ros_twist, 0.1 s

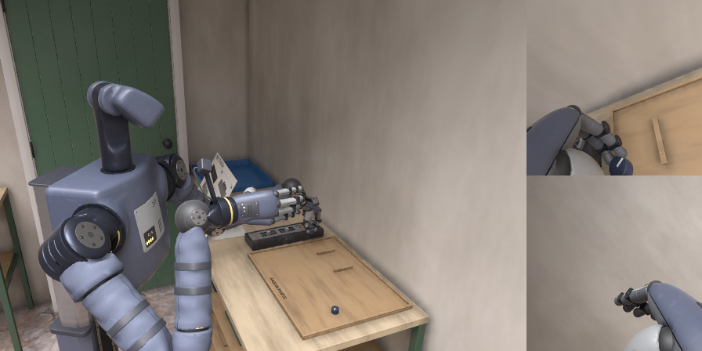R 432 17 508, 21 97 -14, 98 -19 11, 96, tips 15 -12 123, 21 106 124, 4 106 125, -13 107 122, -28 104 102. L 498 592 117, -1 -1 -100, -63 -78 1, 16, tips 15 -30 124, 23 -61 126, 6 -61 125, -10 -41 57, -21 -41 51. Base. Camera 555 -852 871, -16 92 -35, 98 17 0

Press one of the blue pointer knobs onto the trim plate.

right_twist: {linear: {x: 0.000, y: 0.000, z: 0.000}, angular: {x: 0.00, y: 0.00, z: 0.00}}
right_gripper: {position: 0.096}
right_thumb: {thumb_x: 0.000, thumb_y: 0.000, thumb_z: 0.000}
right_index: {index_x: 0.000, index_y: 0.000, index_z: 0.000}
right_middle: {middle_x: 0.000, middle_y: 0.000, middle_z: 0.000}
right_ring: {ring_x: 0.000, ring_y: 0.000, ring_z: 0.000}
right_little: {little_x: 0.000, little_y: 0.000, little_z: 0.000}
left_twist: {linear: {x: -0.091, y: 0.254, z: -0.002}, angular: {x: 0.03, y: -0.06, z: -1.21}}
left_gripper: {position: 0.001}
left_thumb: {thumb_x: 0.000, thumb_y: 0.000, thumb_z: 0.000}
left_index: {index_x: 0.000, index_y: 0.000, index_z: 0.000}
left_middle: {middle_x: 0.000, middle_y: 0.000, middle_z: 0.000}
left_ring: {ring_x: 0.000, ring_y: 0.000, ring_z: 0.000}
left_little: {little_x: 0.000, little_y: 0.000, little_z: 0.000}
cmd_vel: {linear: {x: 0.000, y: 0.000}, angular: {z: 0.00}}
